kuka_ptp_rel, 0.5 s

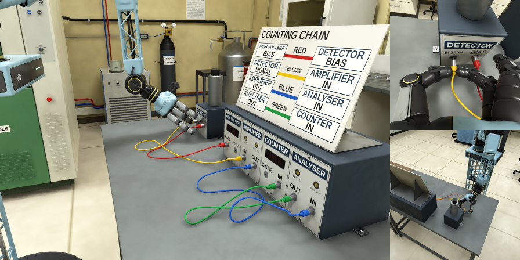R joints -30 57 -3 121 39 -50 80, 719 191 55, 78 -15 -60, -8 -99 14, 6, tips 0 -18 158, 30 94 176, 0 11 160, -30 94 176. Torso joints 656. Camera 442 -917 418, 24 91 -33, 97 -26 0

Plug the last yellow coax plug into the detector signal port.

PTP_REL {A1 -0.10, A2 0.33, A3 -0.17, A4 -0.56, A5 0.20, A6 -0.12, A7 -0.30}
GRIP(0.0)
